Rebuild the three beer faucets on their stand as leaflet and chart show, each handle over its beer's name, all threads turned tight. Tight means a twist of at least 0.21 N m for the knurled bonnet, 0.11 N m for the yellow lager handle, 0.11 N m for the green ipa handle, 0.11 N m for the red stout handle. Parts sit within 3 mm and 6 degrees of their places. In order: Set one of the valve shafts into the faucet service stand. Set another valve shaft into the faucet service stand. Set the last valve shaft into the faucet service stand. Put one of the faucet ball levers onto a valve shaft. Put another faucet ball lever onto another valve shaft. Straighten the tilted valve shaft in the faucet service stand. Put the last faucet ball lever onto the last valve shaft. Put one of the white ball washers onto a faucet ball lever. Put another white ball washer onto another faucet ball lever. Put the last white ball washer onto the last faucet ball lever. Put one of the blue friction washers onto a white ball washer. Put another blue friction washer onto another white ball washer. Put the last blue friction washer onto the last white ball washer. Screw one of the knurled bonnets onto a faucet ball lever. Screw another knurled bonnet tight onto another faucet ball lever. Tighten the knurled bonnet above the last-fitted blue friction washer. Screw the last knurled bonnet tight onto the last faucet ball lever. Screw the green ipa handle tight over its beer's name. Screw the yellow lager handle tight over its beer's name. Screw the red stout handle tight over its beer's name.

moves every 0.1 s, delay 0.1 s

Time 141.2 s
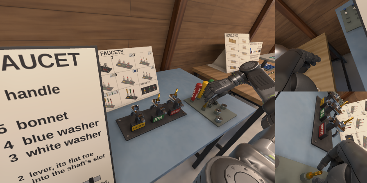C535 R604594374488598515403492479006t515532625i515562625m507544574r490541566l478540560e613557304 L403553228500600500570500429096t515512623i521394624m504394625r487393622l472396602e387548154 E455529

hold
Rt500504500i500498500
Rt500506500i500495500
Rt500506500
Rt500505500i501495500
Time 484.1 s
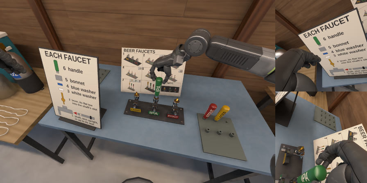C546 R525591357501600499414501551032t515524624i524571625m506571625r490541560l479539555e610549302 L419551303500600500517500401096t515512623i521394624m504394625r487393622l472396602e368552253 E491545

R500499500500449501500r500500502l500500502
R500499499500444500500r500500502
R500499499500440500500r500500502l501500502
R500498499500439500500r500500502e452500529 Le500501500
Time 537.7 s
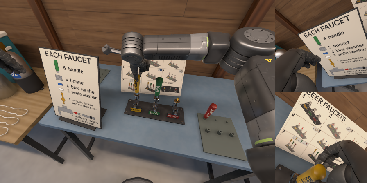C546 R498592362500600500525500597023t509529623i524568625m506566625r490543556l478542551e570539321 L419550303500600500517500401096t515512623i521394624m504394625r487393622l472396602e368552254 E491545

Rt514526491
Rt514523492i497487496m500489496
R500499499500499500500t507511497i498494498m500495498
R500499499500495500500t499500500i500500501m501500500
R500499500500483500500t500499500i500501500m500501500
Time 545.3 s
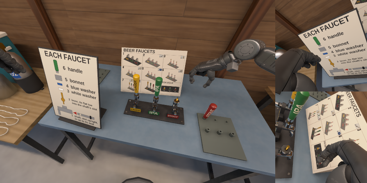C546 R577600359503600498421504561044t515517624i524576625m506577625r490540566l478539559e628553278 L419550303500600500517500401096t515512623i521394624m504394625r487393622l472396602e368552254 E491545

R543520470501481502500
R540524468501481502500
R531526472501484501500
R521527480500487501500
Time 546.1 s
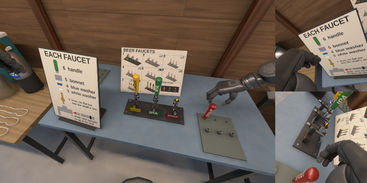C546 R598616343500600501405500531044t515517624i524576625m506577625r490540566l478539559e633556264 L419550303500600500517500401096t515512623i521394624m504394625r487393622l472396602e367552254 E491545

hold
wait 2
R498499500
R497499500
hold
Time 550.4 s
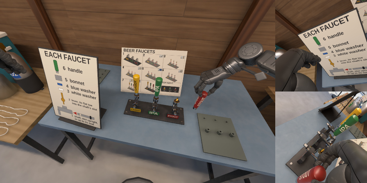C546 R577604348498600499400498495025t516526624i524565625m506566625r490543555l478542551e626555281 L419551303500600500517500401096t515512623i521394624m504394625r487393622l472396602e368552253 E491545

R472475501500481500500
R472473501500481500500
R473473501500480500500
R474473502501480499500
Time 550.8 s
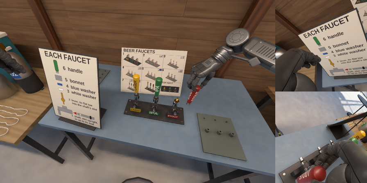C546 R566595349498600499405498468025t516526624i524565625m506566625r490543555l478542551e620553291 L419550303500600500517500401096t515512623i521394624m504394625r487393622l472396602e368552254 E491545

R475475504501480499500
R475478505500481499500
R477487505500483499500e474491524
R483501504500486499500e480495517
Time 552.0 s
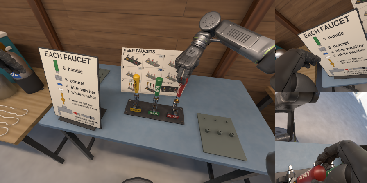C546 R551586352501600499426500433025t516526624i524565625m506566625r490543555l478542551e605548307 L419550303500600500517500401096t515512623i521394624m504394625r487393622l472396602e368552253 E491545

R501499498
hold
hold
hold
R500500499501500499500
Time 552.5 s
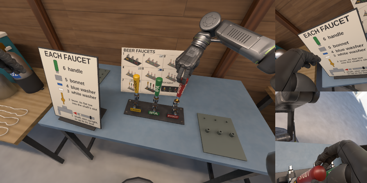C546 R552586352501600499426500433025t516526624i524565625m506566625r490543555l478542551e605548306 L419550303500600500517500401096t515512623i521394624m504394625r487393622l472396602e368552253 E491545

R500502498
R500504498501500499500
R500505498
R500507499
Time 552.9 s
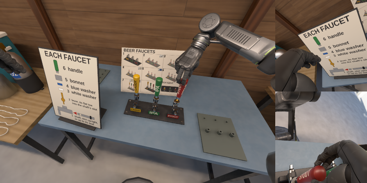C546 R552588352502600500426501433025t516526624i524565625m506566625r490543555l478542551e605549306 L419550303500600500517500401096t515512623i521394624m504394625r487393622l472396602e368552253 E491545

R500507499
R500505499
hold
hold
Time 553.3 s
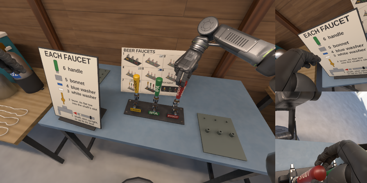C546 R551590352502600500426501433025t516526624i524565625m506566625r490543555l478542551e605550306 L419550303500600500517500401096t515512623i521394624m504394625r487393622l472396602e368552254 E491545

hold
R500500499500504500500t502523493i498488497m499488496
R500500499500511500500t503526492i497487496m499487495
R500500499500529500500t503526491
R500501499500547500500t503525492m500488495e531500470
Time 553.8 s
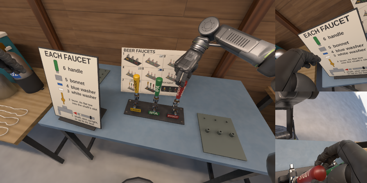C546 R551590352502600500422502437024t516526624i524565626m506565625r490543555l478542551e607550305 L419550303500600500517500401096t515512623i521394624m504394625r487393622l472396602e368552254 E491545

R500501499501559500500t502523493i498488496m500489496
R501501499501560500500
R501501500500559501500t502522493m500490496
R500501500500556501500t502521494i499489497m500491497
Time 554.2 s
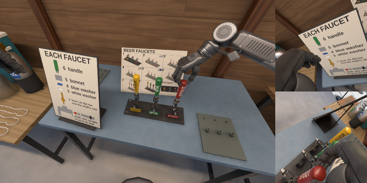C546 R551590352503600499400503503024t516526624i524565625m506565625r490543555l478542551e619550293 L419550303500600500517500401096t515512623i521394624m504394625r487393622l472396602e368552254 E491545

R500501500500554500500t502520494e515496476
R500501499501550500500i498490497
R500501499501549500500
R500502499501550500500
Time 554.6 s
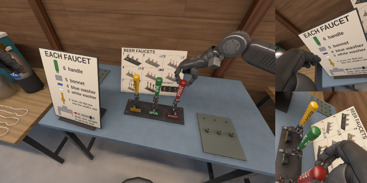C546 R551591352501600498427503569024t515526624i524565625m506566625r490543555l478542551e625549284 L419550303500600500517500401096t515512623i521394624m504394625r487393622l472396602e368552254 E491545

R500502499500551500500e493493511
R501502499500555500500t503521494i498489497m500490496
R501502499500557500500t502518495i499490498m500491497
R501501499500539500500t501508498i499496499m500496499
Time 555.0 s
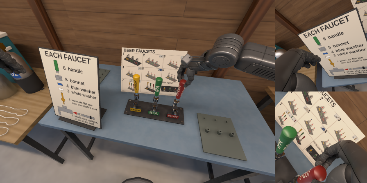C546 R551590352499600498489502599024t515526624i524565625m506566625r490543555l478542551e623547287 L419550303500600500517500401096t515512623i521394624m504394625r487393622l472396602e368552254 E491545

R500501499500513499500t500499500i500500499m500501500
R501502499500481499500t500499500i500501500
R500502498500458499500t500499500i500502500m500502500e517506476
R501500499500448500500t500498500i500502500m500502500
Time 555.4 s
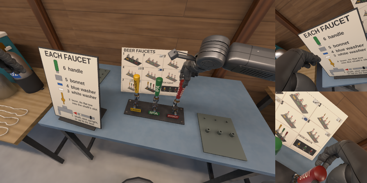C546 R551591352499600498512502599028t515524624i524567625m505568626r490543555l478542551e620546291 L419550303500600500517500401096t515512623i521394624m504394625r487393622l472396602e368552253 E491545

R500498499501448500500t500498500i499502500m500502500
R500498500501450501500t500499500m500502500
R499498500501450501500i500501500m500501500
R500498501500451501500
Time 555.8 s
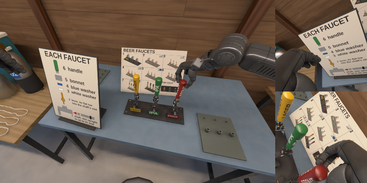C546 R551591351501600498446502584032t515523624i523570626m505570626r490543555l478542551e625549283 L419550303500600500517500401096t515512623i521394624m504394625r487393622l472396602e367552254 E491545

R499499501500450501500i500501500r500499502l500499501
R500499500500449501500i500501500r500498506l501498506
R500499499501446501500m501500499r500499504l500499504
R500499499501442501500r500497504l500499503
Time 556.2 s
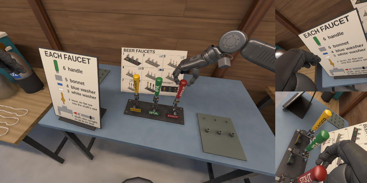C546 R551591352501600499405501532033t515523624i524570626m505571626r490542558l478540553e622550288 L419550303500600500517500401096t515512623i521394624m504394625r487393622l472396602e368552254 E491545

R499499499500440500500r500498504l500500502
R499499499500439500500e461496541
R500498499500451500500t500504500i500496500m500496500r500501504l501499504
R500498499500476500500l501499503
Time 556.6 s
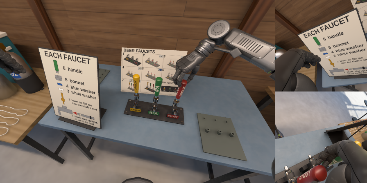C546 R551591351500600500411500454033t515523624i524571626m506570625r490539564l478540557e611551302 L419550303500600500517500401096t515512623i521394624m504394625r487393622l472396602e368552254 E491545

R501498499500507499500t500501500i500499500m500499500
R501500499500536499500t501514497i499494498m500496498r500500499l500500499
R501500499500553499500t503530490i498486496m499488495r500500497l500500498e535499464
R501500498500560500500t505538484i498481494m499484493l501500497
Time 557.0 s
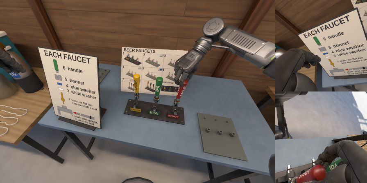C546 R551590351500600500412500452027t514525624i524568625m506567625r490540566l479539559e611551302 L419550303500600500517500401096t515512623i521394624m504394625r487393622l472396602e368552253 E491545

R500499498501560500500t506535486i498482494r500500497
R499499498501556500500t506532487i498481494r500500497l501501497
R498499498501553500500t506528490i497484495m500487495r500500497
R498499498501550501500t505522493i497488497m500491497r500500497l500500498
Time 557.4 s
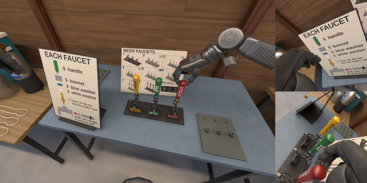C546 R551591352501600500404501529023t513528624i525567625m506566624r490540562l479539556e622551288 L419551303500600500517500401096t515512623i521394624m504394625r487393622l472396602e367552253 E491545

R498500498501549501500t505516496i498491498m500494499r500500497l500500498e507496487
R498500498500547500500t505509498i499494499m500497500l500500498
R498500499500548500500t504506499i499495499m501498500r499501498l500501498
R498500499500549500500t504504499i499496499m501499499
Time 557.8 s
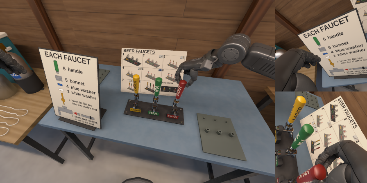C546 R552592352500600499443501582025t514527624i524567626m506566625r491540558l479540553e625550282 L419551303500600500517500401096t515512623i521394624m504394625r487393622l472396602e367552254 E491545

R498500499501554499500t504506499i499495499m500498499r500502499l500501500
R499500499501555499500t503506499r500501500l500501500
R499499499501537499500t501502500i500498500m500499500
R499499499501509500500t499500500i500501500m500500501r500499500l500499500
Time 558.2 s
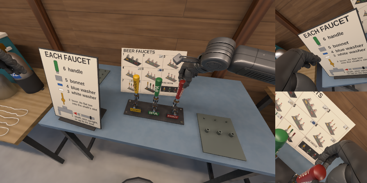C546 R552592352500600499510501599026t515526624i524568626m506567625r490542557l478541552e620548291 L419551303500600500517500401096t515512623i521394624m504394625r487393622l472396602e367552253 E491545

R499500499500478500500t500499500m500501500
R499500499499457500500t500499500i500502500m500502500
R500499499500448500500t500498500i500502500m500502500
R500498500501448500500i500502500
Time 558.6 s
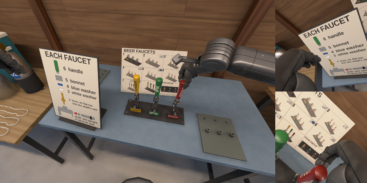C546 R551592351500600499494501600029t514524624i524569626m506569625r490541557l478540552e622549288 L419551303500600500517500401096t515512623i521394624m504394625r487393622l472396602e368552253 E491545

R500499500501450500500t500499500
R500499501500451501500
R499499501500451501500r500500502l501500502
R499498500500450501500e491501514
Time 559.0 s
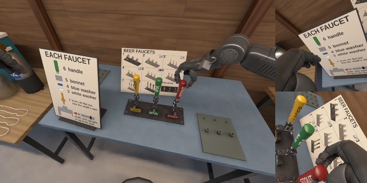C546 R551592352501600499431501573032t514523624i524571626m506570625r490541557l478540552e625552283 L419551303500600500517500401096t515512623i521394624m504394625r487393622l472396602e367552254 E491545

R500499499500448500500t501500500m500501500r500500504l501499502
R500498500500445500500r500500504l500499503
R500499500500442500500l500499503e473499535
R499499499500440501500r500500503
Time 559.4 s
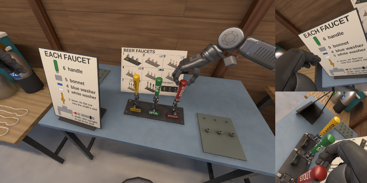C546 R551591352501600500401501511033t514523624i524571626m506570625r490540562l479539555e620552291 L419550303500600500517500401096t515512623i521394624m504394625r487393622l472396602e368552254 E491545

R500499499500439500500l500500502
R500499499500454500500t500502500i500498500m500498500r500500503l500500503
R500499499500478499500t501511498i499493499m500494499r500500501l500501501
R501499498500510499500t500502500i500497500m500498500r500500501l500501501
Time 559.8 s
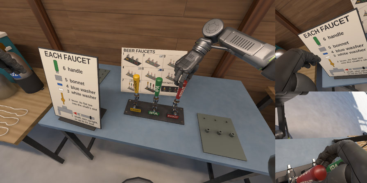C546 R551591352499600500421499439032t515523624i524570626m506570625r490540565l478539558e607552304 L419551303500600500517500401096t515512623i521394624m504394625r487393622l472396602e368552253 E491545

R501500498500538499500t501507499i499496499m500497499e525498476
R501500498500555500500t503523493i499489497m500491496r500500498l501500498
R500499498500560500500t505535486i498482494m500484493r500500497
R499499499500559500500t504532488i498484495m500486495
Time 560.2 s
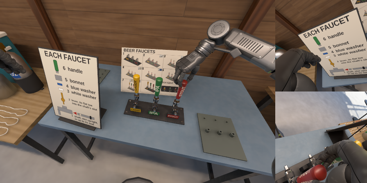C546 R551591352501600500404501472025t514527624i524567625m506566625r490540565l479539559e614551298 L419550303500600500517500401096t515512623i521394624m504394625r487393622l472396602e368552253 E491545

R499499499501555500500t504529489r500500497l501500498
R499499499501553500500t504525491i497486496m499488496l501500498
R499499499501550500500t504520494i498489497m499491497r500500497l500500498e512493479
R499499499501549500500t503514496i498492498m500494498r500500497l500500498
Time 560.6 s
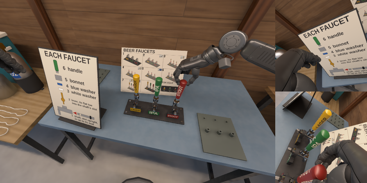C546 R551591352501600499412501547024t514528624i524567625m506566625r491540561l480539556e624551285 L419550303500600500517500401096t515512623i521394624m504394625r487393622l472396602e368552254 E491545

R499499499501549500500t503510498i499494499m500496499l500500498
R499500499501549500500t502507498i499495499m500497499r499501497l500501498
R499500499500550500500t502506499i499496499m500498499
R499500499500554500500t502507499l500501499
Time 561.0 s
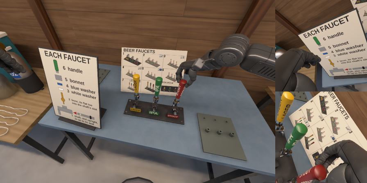C546 R551591352500600500460500592025t515527624i524567625m506566625r490540558l479540553e625549283 L419550303500600500517500401096t515512623i521394624m504394625r487393622l472396602e368552254 E491545

R500499500500554500500t503512497i499493498m500495498r500502499l500501499
R500499500500536499500t503518495i498490497m500492497
hold
Rt503519495i498490498m500492498
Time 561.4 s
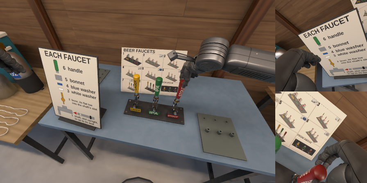C546 R552591351499600500524500597025t515527624i524567625m506566624r490542557l478541552e618547293 L419550303500600500517500401096t515512623i521394624m504394625r487393622l472396602e368552254 E491545

Ri499489497r500501499
Ri499490498
R500499499500498500500t501509498i499495499m500496499
R500499499500494500500t499500500i499500500m500500499r500499500
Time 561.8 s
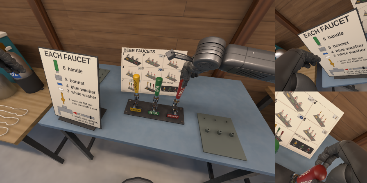C546 R552591352500600500526500597024t515527624i524567625m506566625r490543556l478541551e617547294 L419550303500600500517500401096t515512623i521394624m504394625r487393622l472396602e368552254 E491545

R500500500500480500500t500499500i499501500m500501500e512502485
R499500500500461500500t500499500i500502500m500502500
R500499499500449500500t500498500i500502500m500502500
R501499499500447500500
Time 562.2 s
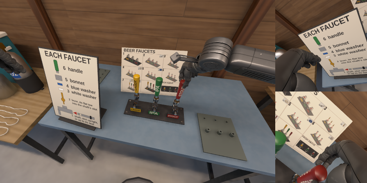C546 R551591352500600499500501600029t515524625i523568626m506568625r490542556l478541551e622548289 L419550303500600500517500401096t515512623i521394624m504394625r487393622l472396602e368552254 E491545

R501499500500450501500
R500499500500451501500e503502494
R499499500500451501500
R499498500501450501500m500501500r500498502l500499501
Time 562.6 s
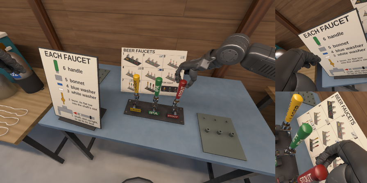C546 R551591352501600499435501576031t515523624i523570626m506569625r490542556l478541551e625550283 L419550303500600500517500401096t515512623i521394624m504394625r487393622l472396602e367552254 E491545

R499499500500449501500r500497503l500499503
R500499500500447500500m501501500r500499506
R500499500500443500500r500500504e474499534
R500499499500440500500i500501500l501498503
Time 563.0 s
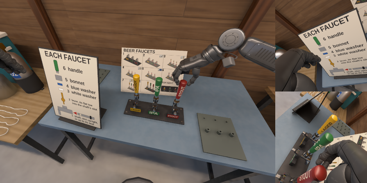C546 R551591352500600499402501517032t515523624i523570626m506570625r490540560l478540554e621552290 L419550303500600500517500401096t515512623i521394624m504394625r487393622l472396602e368552254 E491545

R500498499500439500500r500500502l501498503
R499499499500446500500t500504500i500496500m500497501r500500504l501499505
Rt500507499i500495499m500498500l500501503
R500499498500500499500t502522494i499488497m499491497r500501500l500501500e499497501
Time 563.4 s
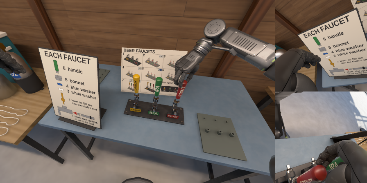C546 R551591352499600500418500442031t515524625i523570626m506570625r490540564l479538558e608552304 L419550303500600500517500401096t515512623i521394624m504394625r487393622l472396602e368552253 E491545

R502499498500531499500t503529490i499486496m499488495r500500497l501500497e522496479
R501499498500551499500l501500497
R500499498500560500500i498486496r500500497l501500497
R500499498501561500500t504524492r500500497
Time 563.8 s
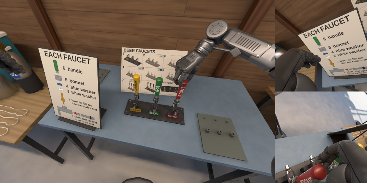C546 R552591352500600500406500466024t514528624i524567625m506566624r491540563l479539557e613551299 L419550303500600500517500401096t515512623i521394624m504394625r487393622l472396602e368552253 E491545

R499499498501557500500t505522493i498489497m500492497l500500498
R499499498501554500500t504517495i498491498m500494498r499500497l500500498e519495470
R499499499501552500500t504514496i499492498m500495498l500500498
R499499499501550500500t504512497i499493498m500496499r500501497l500501498
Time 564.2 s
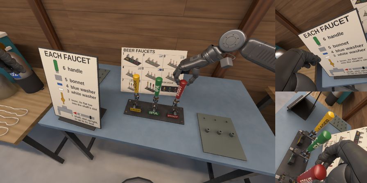C546 R552591352501600499409501542024t514527624i524567625m506566624r490540560l479539554e623551286 L419550303500600500517500401096t515512623i521394624m504394625r487393622l472396602e368552254 E491545

R498500499501549500500t503511497m501497499
R498500498501549500500t503513497i499492498m500496499l500501499
R499500499501549500500t504517496i499491498m500494499r499501499l500501499
R499500499500553500500t505521494i498489497m500492497
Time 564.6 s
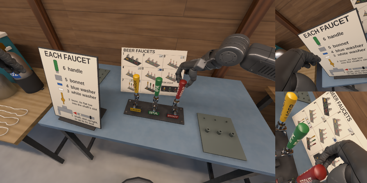C546 R552591352500600499455501590025t514527624i524567625m506567624r490541557l479540552e625549283 L419550303500600500517500401096t515512623i521394624m504394625r487393622l472396602e368552254 E491545

R499499499500556500500t504518495i498490497m500493497
R499499500501539499500t501507498i499496499m500497499r501500500
R499499500501513499500t499499500i501500500m500501500
R499499500500482499500t500499500i501501500m500502500
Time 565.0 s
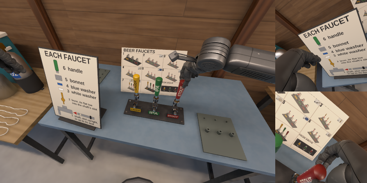C546 R552591351499600499520501598025t514527624i524568625m506567624r490542556l478541551e619547292 L419550303500600500517500401096t515512623i521394624m504394625r487393622l472396602e368552254 E491545

R499499499500459500500t500499500i500502500m500502500
R501499499500448500500t500499500i500502500m500502500
R501499500501448501500
R500498501501450501500
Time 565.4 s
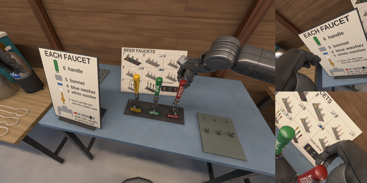C546 R551592351501600499477501597030t514524624i524570625m506570625r491541557l478541551e624550286 L419550303500600500517500401096t515512623i521394624m504394625r487393622l472396602e368552254 E491545

R499499501501451501500t500499500r499499502l500499501
R499499500500451500500t501499500r499499504l500499503
R500499500500450500500t501499500l500499503
R500498500500448500500e486501522
